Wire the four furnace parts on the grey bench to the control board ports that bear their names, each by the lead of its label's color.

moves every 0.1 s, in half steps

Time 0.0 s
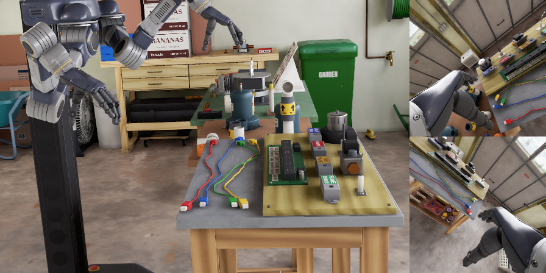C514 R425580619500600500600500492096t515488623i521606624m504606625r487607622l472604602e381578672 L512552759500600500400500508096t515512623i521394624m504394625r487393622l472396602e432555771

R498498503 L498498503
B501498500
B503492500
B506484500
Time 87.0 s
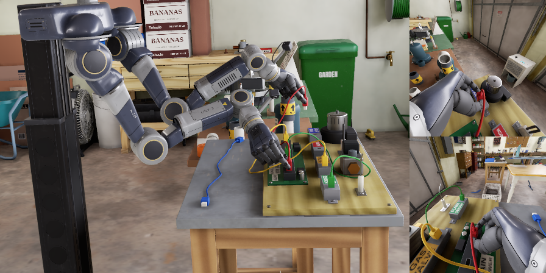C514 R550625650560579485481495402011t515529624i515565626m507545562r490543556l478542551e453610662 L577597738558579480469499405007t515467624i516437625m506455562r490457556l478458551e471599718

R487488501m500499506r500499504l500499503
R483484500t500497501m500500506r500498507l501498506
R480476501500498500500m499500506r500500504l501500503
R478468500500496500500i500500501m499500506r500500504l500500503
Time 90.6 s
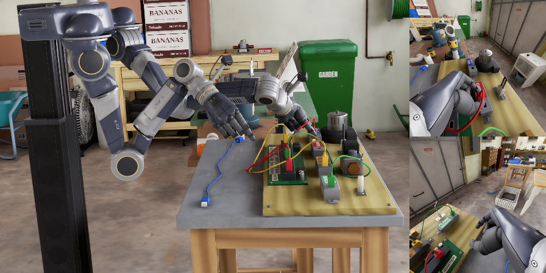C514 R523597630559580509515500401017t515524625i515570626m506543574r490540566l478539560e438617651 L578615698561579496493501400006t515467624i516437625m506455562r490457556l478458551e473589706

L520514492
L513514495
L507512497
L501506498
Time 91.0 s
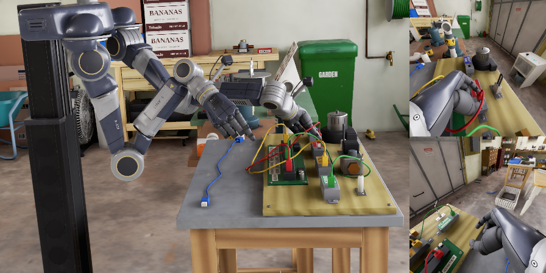C514 R523597630559580509515500401017t515524625i515570626m506543574r490540566l478539560e438617651 L581619697561579496493501400006t515467624i516437625m506455562r490457556l478458551e477585706

hold
hold
L498498503498498499500
L498500503
L499502502498498499500
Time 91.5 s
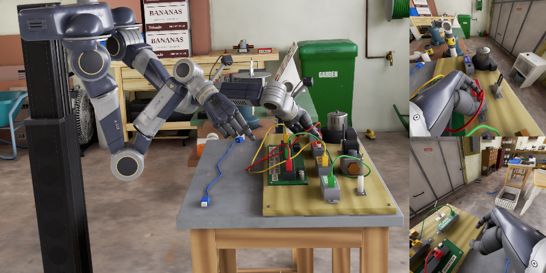C514 R523597630559580509515500401017t515524625i515570626m506543574r490540566l478539560e438617651 L581619697561579496494500400006t515467624i516437625m506455562r490457556l478458551e477585706

L499506502
L499508502
L496510502
L496508502
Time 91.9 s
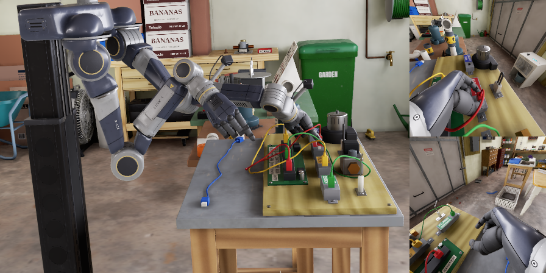C514 R523597630559580509515500401017t515524625i515570626m506543574r490540566l478539560e438617651 L581621697562579496494500400006t515467624i516437625m506455562r490457556l478458551e477585706

L496508502
Lt501487496i501514496
Lt502484495i502516495
Lt502482494i503519494
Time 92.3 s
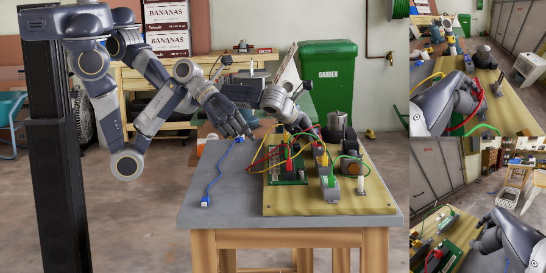C514 R523597630559580509515500401017t515524625i515570626m506543574r490540566l478539560e438617651 L581621697562578496494500400006t515467624i515438625m506455562r490457556l478458551e477585707

Lt502479492i504521492
Lt502473489i504527488
L497506501503500499500t504467485i505532484
L497510501506500499500
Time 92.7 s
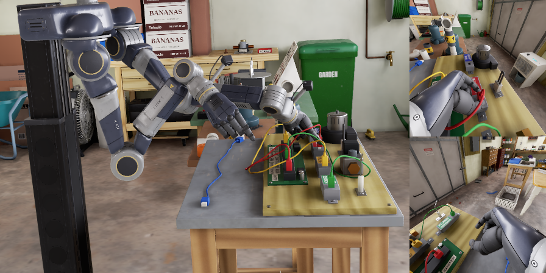C514 R523597630559580509515500401017t515524625i515570626m506543574r490540566l478539560e438617651 L581622697562578497494500400005t515467624i517438625m506455562r490457556l478458551e478585707

L497516501506500499500t504467485i505532484
L497520501504500501500i506533484
L497524501503500502500
L496526502
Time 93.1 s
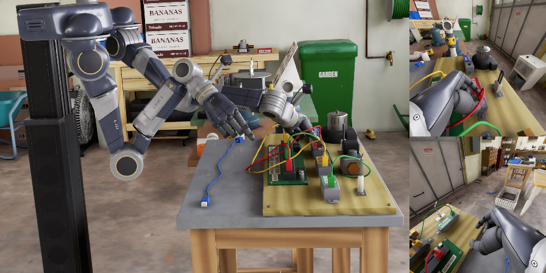C514 R523597630559580509515500401017t515524625i515570626m506543574r490540566l478539560e438617651 L581623697563578500494504400005t516466624i516438625m506455562r490457556l478458551e479584707

L496524502
hold
hold
L499512502
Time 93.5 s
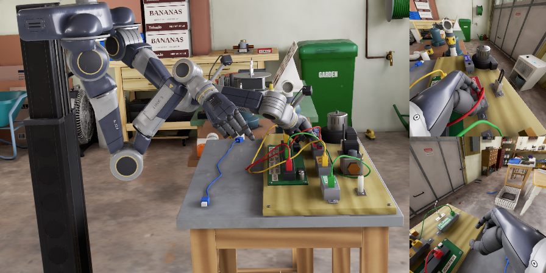C514 R523597630559580509515500401017t515524625i515570626m506543574r490540566l478539560e438617651 L581624697563577500494504400005t516466624i516438625m506455562r490457556l478458551e479584707

L499506502
L499500502
L496496502
L496496502
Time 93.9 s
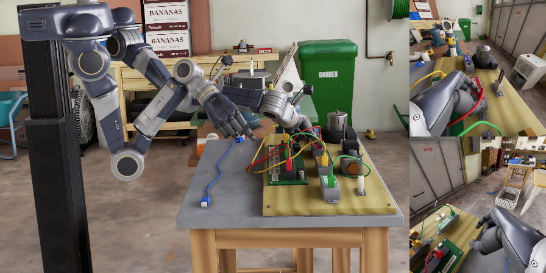C514 R523597630559580509515500401017t515524625i515570626m506543574r490540566l478539560e439617651 L581623697562578500494504400005t516467624i516438625m506455562r490457556l478458551e478584707

Lt503469486i505531485l500500499
Lt502477491i504523490r500499499
Lt501484495i502516494m500499499
Lt502480493i502520492
L499496502t501477492i502523491m500499500
Lt502479493i503521492m500501501r500501501l500501501
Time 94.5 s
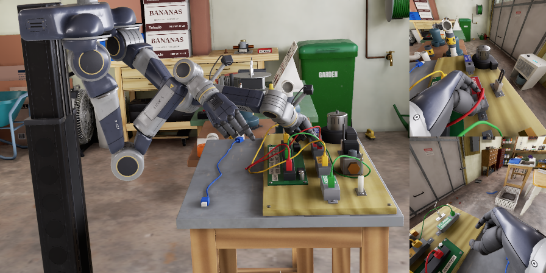C514 R523597630559580509515500401017t515524625i515570626m506543574r490540566l478539560e438617651 L581623697562578500494504400006t515467624i516438625m506454562r490456555l478458550e478584707

L497498501t501491497i501510497m500502504r500502503l500500503
L499500502t500504499i499498499m500503507r500501506l501502507
Lt500509500i499493500m500501510r500502506l501502505
R494498501500498500500 L496500502t500509501i499493500m500500508r500501504l501501503
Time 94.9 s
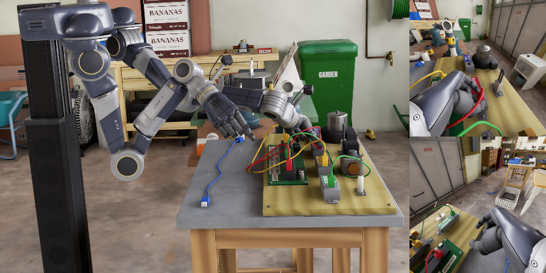C514 R523597630559580509515500401017t515524625i515570626m506543574r490540566l478539560e438617651 L581623697562578500494504400012t515472624i515433625m507457570r490459562l478460556e479584707

R491500499499496502500 L491496503r500500502l500500502
R485500497495494504500 L483486503t500502500m500500502r500500502
R481500496493492507500 L479476505502502501500i500501500r500500502
R478500497490488510500 L477464509506506502500i500501500m500500501r500500502l501500501e476518493
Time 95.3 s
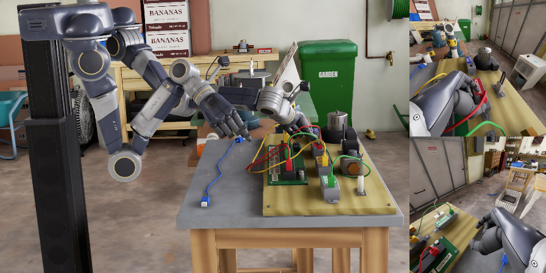C514 R520598629555583509521497402017t515524625i515570626m506543574r490540566l478539560e437618651 L578620697562579500493505400017t515476624i515430625m507457573r490459564l478460558e476587707

R478502497487486513500 L478452511509510504500r500500502e473520494
R476502496487484513500 L479446517513516506500e476524500
R478502497487484513500 L479446524516522509500r500501501l500501501
R480502498485484514500 L477450530519526511500
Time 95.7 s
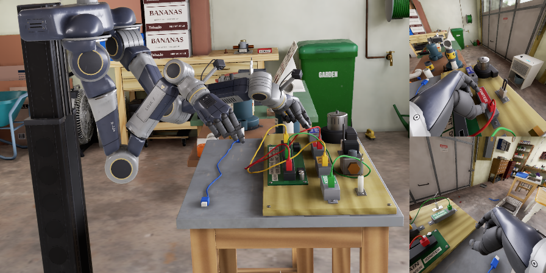C514 R515599628546589506533490406017t515524625i515570626m506543574r490540566l478539560e435618650 L573609701557582500478514403017t515476624i515430625m507457574r490459566l478461559e470593706

R478504497485484514500 L475458536522528510500
R479506495487484513500 L472464541522528510500
R481506496487484513500 L469468545520528509500
R480506498487484513500 L468474546519528511500
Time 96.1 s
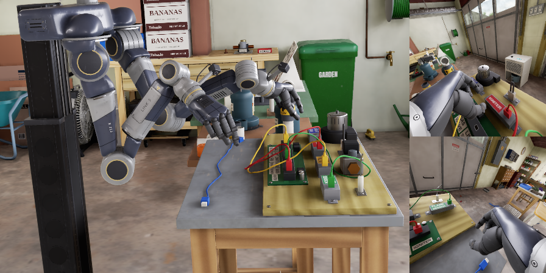C514 R510600626536593502545484412017t515524625i515570626m506543574r490540566l478539560e432619648 L567601710551586501457526414017t515476624i515430625m507457574r490460566l478461559e464600711

R480506498488484514500 L467480548521528512500
R481506496488484514500 L466482549522528510500
R481508496487484513500 L466486549522528510500
R482510498487484513500 L467490552522528510500
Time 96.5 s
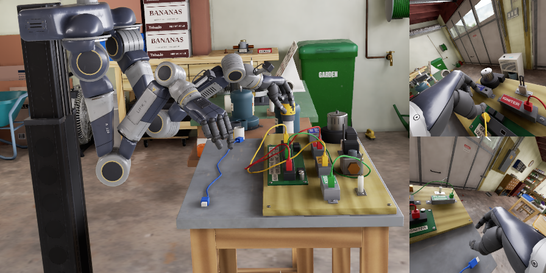C514 R506602625527596496558481420017t515524625i515570626m506543574r490540566l478539560e429619647 L559598720544590505438535430017t515476624i515430625m507457574r490460566l478461559e459607717

R481510499485484514500 L467494552521528512500
R481512499485484514500 L466496549521528512500
R482512498487484513500 L466498549522528510500
R482514498487484513500 L465502551522528510500
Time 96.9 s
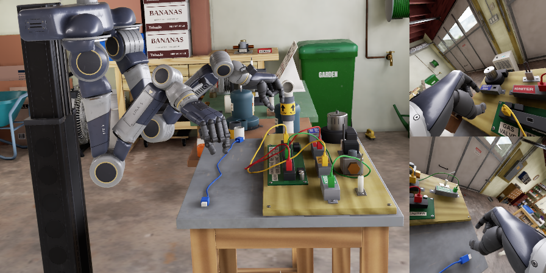C514 R502605624518598489569480430017t515524625i515570626m506543574r490540566l478539560e425620646 L552598732538592511422539451017t515476624i515430625m507457574r490460566l478461559e454612725

R482514498487484513500 L465504551521528512500
R484514499487484513500 L466506549521528512500
R486514500488484514500 L466508549521528512500
R487516498488484514500 L466510549522528510500
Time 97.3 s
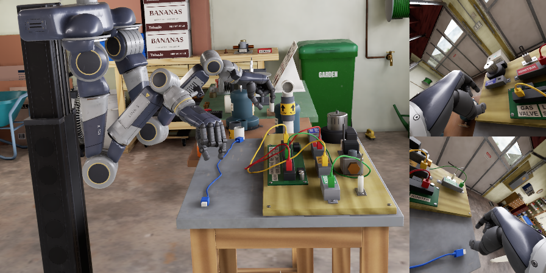C514 R499609623509598481579481441017t515524625i515570626m506543574r490540566l478539560e420620645 L545599743533593518410537475017t515476624i515430625m507457574r490460566l478461559e450616732

R485518497487484513500 L466512549522528510500
R486518500487484513500 L467516548521528512500
R486518500487484513500 L467518548521528512500
R488518499487484513500 L467520548519528511500
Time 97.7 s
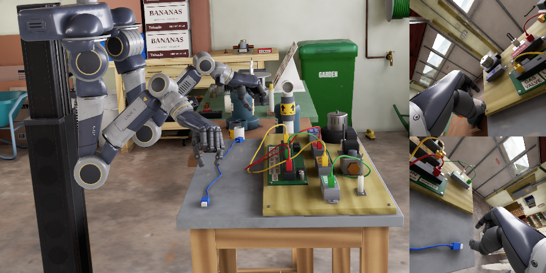C514 R496613623503596471587483454017t515524625i515570626m506543574r490540566l478539560e415620644 L538603753530592526405531501017t515476624i515430625m507457574r490460566l478461559e444618739

R488520499487486513500 L467522545519528511500
R488520499487486513500 L468526543522530510500
R490520500485484514500 L471530543522530510500
R490522500487484515500 L471532543521528512500
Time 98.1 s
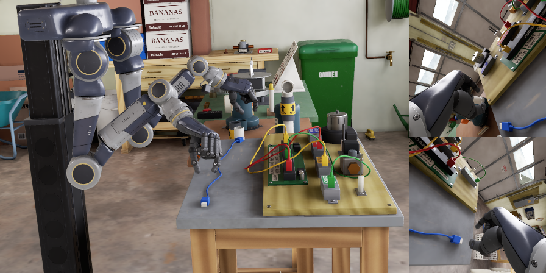C514 R494617622497592461593489465017t515524625i515570626m506543574r490540566l478539560e410619643 L531609763529589534406521526017t515476624i515430625m507457574r490460566l478461559e437620744

R491522499488484514500 L471536538521528512500
R493522500487484513500 L472540537521528512500
R492522502487484513500 L475544534521528512500
R492522502488484511500 L477546530519524508500
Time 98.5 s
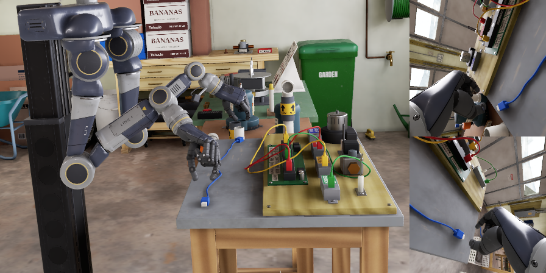C514 R492622622493587452597495478017t515524625i515570626m506543574r490540566l478539560e406619642 L525618771530586542412507547017t515476624i515430625m507457574r490460566l478461559e431620746

R493522500490486510500 L480548525515520506500
R494520498492490509500 L485540519513516506500
R496516499494494505500 L491528513507510505500
R497510501498496503500 L495516507503504502500
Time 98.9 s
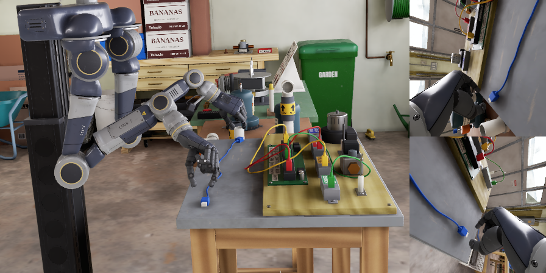C514 R491626622492584446599500485017t515524625i515570626m506543574r490540566l478539560e402618641 L523626775531584545417501556017t515476624i515430625m507457574r490460566l478461559e426620747

L496508502
hold
L498498499
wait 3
R498500499 L499498497
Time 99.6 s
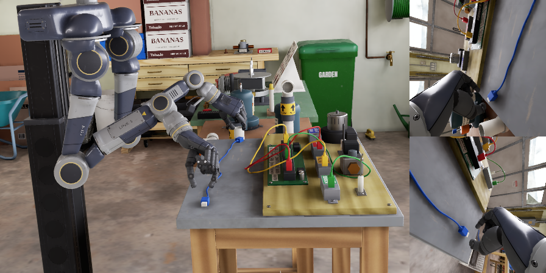C514 R491626621492584446599500485017t515524625i515570626m506543574r490540566l478539560e402618641 L523626775531584545417500556017t515476624i515430625m507457574r490460566l478461559e425620747

hold
R497500498
hold
hold
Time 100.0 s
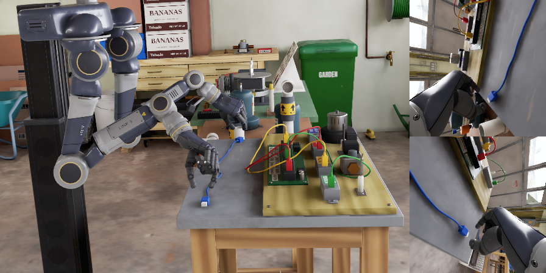C514 R491626621492584446599500485017t515524625i515570626m506543574r490540566l478539560e402618641 L523626775531584545417500556017t515476624i515430625m507457574r490460566l478461559e425620747

R500504500493500500500 L498504499505500496500
R503508502484500501500 L497510498511500491500
R502514504478500504500 L495516497518498488500
R502518504473498504500 L495518497523498484500
